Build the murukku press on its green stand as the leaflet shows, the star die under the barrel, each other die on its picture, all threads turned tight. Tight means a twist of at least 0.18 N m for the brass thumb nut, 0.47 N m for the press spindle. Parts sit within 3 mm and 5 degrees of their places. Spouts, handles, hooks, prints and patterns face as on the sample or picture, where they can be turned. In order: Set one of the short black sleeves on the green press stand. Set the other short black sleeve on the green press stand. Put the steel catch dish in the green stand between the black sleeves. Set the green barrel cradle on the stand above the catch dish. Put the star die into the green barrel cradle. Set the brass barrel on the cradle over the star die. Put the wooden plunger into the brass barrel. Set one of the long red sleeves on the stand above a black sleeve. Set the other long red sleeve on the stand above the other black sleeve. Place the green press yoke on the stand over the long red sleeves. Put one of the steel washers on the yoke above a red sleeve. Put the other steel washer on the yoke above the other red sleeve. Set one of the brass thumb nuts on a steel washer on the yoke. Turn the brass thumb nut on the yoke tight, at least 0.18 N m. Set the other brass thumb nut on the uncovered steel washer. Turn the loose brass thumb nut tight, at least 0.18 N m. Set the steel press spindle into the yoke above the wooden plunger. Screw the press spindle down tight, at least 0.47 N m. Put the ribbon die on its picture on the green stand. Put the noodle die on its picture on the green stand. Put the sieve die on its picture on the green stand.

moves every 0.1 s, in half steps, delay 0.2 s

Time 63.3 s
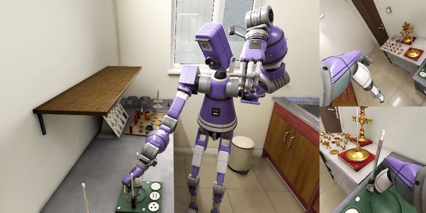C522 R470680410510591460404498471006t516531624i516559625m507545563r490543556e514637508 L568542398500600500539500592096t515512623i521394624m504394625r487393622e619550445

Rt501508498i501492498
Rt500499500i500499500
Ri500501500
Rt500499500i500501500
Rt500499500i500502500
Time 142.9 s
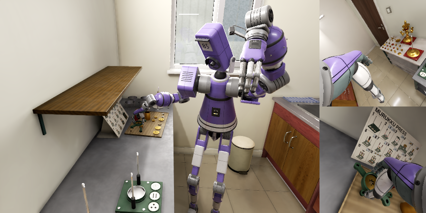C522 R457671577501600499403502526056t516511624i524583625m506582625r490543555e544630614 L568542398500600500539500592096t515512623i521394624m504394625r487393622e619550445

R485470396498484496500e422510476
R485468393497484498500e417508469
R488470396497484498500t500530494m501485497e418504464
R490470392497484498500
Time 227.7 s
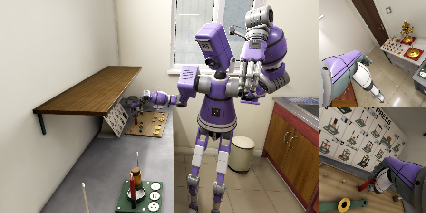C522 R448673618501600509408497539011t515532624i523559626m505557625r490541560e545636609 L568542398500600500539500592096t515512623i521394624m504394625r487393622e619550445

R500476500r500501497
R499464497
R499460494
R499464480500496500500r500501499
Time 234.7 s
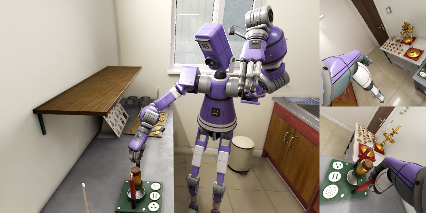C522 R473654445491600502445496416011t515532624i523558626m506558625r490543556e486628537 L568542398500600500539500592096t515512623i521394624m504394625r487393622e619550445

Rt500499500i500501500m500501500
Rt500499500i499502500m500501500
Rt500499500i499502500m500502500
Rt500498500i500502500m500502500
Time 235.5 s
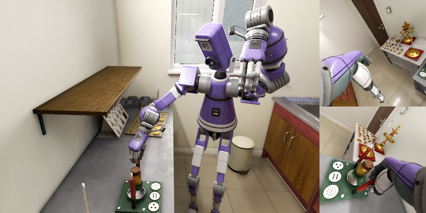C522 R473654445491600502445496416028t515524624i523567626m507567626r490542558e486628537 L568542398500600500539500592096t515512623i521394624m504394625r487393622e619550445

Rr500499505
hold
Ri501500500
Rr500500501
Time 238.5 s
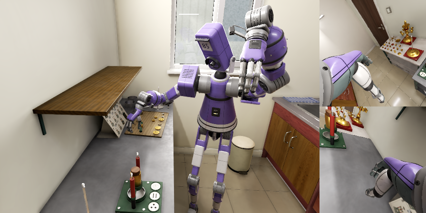C522 R458658534504600500421503439045t515517624i524577626m507577626r490540566e519630607 L568542398500600500539500592096t515512623i521394624m504394625r487393622e619550445

R504524602501514503500
R506526603501514503500
R505530600501512503500
R504532602501514503500
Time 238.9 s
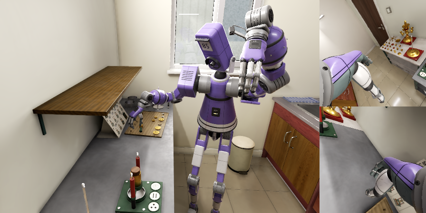C522 R459665560502600499414501449045t515517624i524577626m507577626r490540566e537628614 L568542398500600500539500592096t515512623i521394624m504394625r487393622e619550445

R503532599501514503500
R505534600501514503500
R505534597501514503500
R505536597501514503500
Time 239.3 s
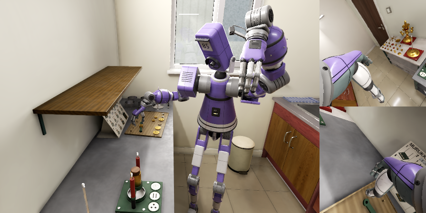C522 R460671579500600499410499457045t515517624i524577626m507577626r490540566e550626617 L568542398500600500539500592096t515512623i521394624m504394625r487393622e619550445

R504538594501514503500
R503536582501512503500
R505532561502508501500
R503524536502506501500
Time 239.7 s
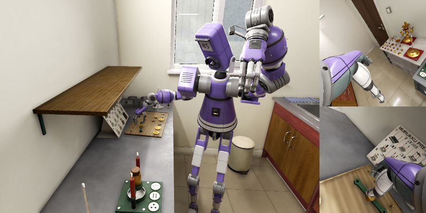C522 R461679600498600499406498466045t515517624i524577626m507577626r490540566e557624617 L568542398500600500539500592096t515512623i521394624m504394625r487393622e619550445

R500514517
R499504504
hold
hold
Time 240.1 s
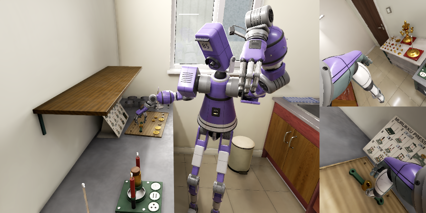C522 R461682605497600499405497469045t515517624i524577626m507577626r490540566e557625617 L568542398500600500539500592096t515512623i521394624m504394625r487393622e619550445

hold
hold
R501502498
Re501506496
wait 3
R500510500
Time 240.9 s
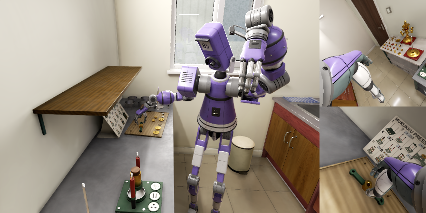C522 R461683604497600499405497469045t515517624i524577626m507577626r490540566e558626617 L568542398500600500539500592096t515512623i521394624m504394625r487393622e619550445

R500522500
R500528500
R500526500
R500522500
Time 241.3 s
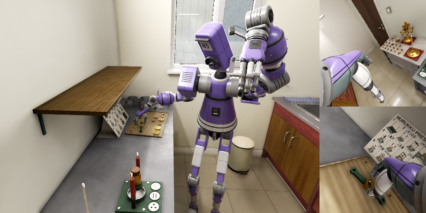C522 R461687604498600499405497469045t515517624i524577626m507577626r490540566e557627616 L568542398500600500539500592096t515512623i521394624m504394625r487393622e619550445

R500514500
R500508500
hold
hold
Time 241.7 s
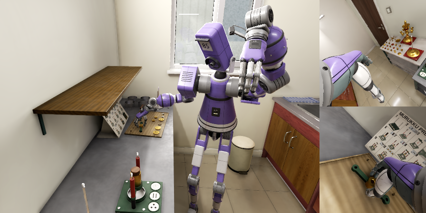C522 R461690604497600499405497469045t515517624i524577626m507577626r490540566e557628615 L568542398500600500539500592096t515512623i521394624m504394625r487393622e619550445

Rt500504500i500496500m500496500
Rt500506500i500493500m500494500
Rt500506500i500493500m500494500
Rt500505500i500493500m500494500
Rt500504500i500493500m500494500
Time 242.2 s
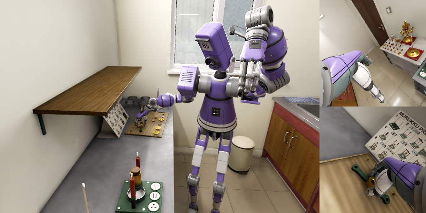C522 R461690604497600499405497469035t515521624i524571626m507572626r490540566e557628615 L568542398500600500539500592096t515512623i521394624m504394625r487393622e619550445

Rt500504500i500493500m500494500
Rt500499500i500497499m500494499
Rt500505499i499495499m500497499
Rt501517495i498491497m499494497r500500498
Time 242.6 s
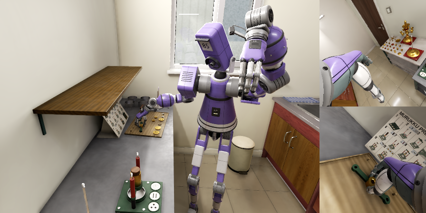C522 R461690604497600499405497469026t515524625i524564626m507565626r490540566e557628615 L568542398500600500539500592096t515512623i521394624m504394625r487393622e619550445

Rt503528491i498487496m499490495r500500497
Rt503530490i498485495m499488495r500500497
Rm500487495r500500497
Ri497485495r500500497
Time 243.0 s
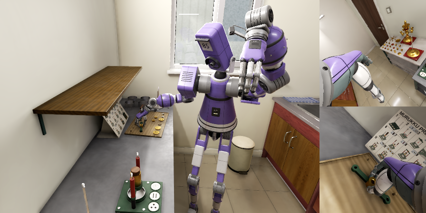C522 R461690604497600499405497469022t515526624i524563626m506564625r490540563e557628615 L568542398500600500539500592096t515512623i521394624m504394625r487393622e619550445

Rr500500497
Rr500500497
R500498500
R499486497r500501498
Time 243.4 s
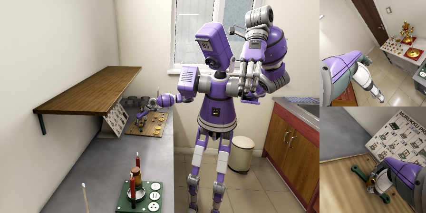C522 R461690604497600499405497469022t515526624i524563626m507565625r490540559e557628615 L568542398500600500539500592096t515512623i521394624m504394625r487393622e619550445

R499474490
R497468469
R492464447499498502500t504528490r500501499
R490462421498496503500
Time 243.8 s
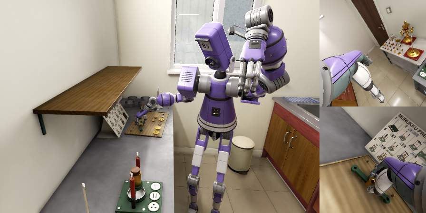C522 R461685600497600499405497469022t514526624i524563626m507565625r490541557e557628615 L568542399500600500539500592096t515512623i521394624m504394625r487393622e619550445

R490462407497496505500e491526482
R490462400497498505500r500501499
R489464398498498503500
R488466400498498503500
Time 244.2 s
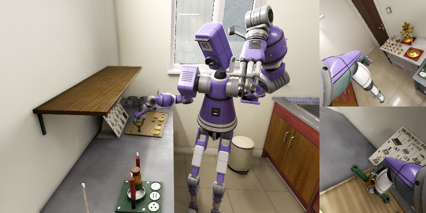C522 R459678582494600498406494467022t515527624i524564626m507565625r490543556e555632612 L568542398500600500539500592096t515512623i521394624m504394625r487393622e619550445

R487468397495496504500
R488472396
R488474396498498503500
R489474394498498503500
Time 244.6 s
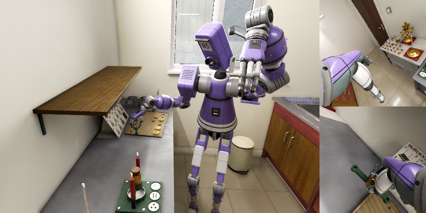C522 R455670556492600495407491465022t515527624i524564626m507565625r490543556e546639606 L568542398500600500539500592096t515512623i521394624m504394625r487393622e619550445

R489474394e441536444
R490474397498498503500
R491470395
R494468397
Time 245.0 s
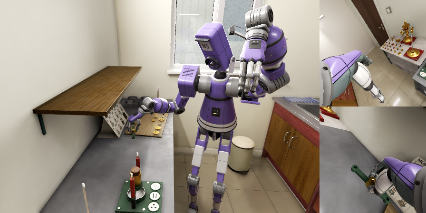C522 R453665533490599494407488464022t515527624i524564626m507565625r490543556e534647594 L568542398500600500539500592096t515512623i521394624m504394625r487393622e619550445

R497464394497500501500
R500466399
R504464397499500502500
R502462400499500502500
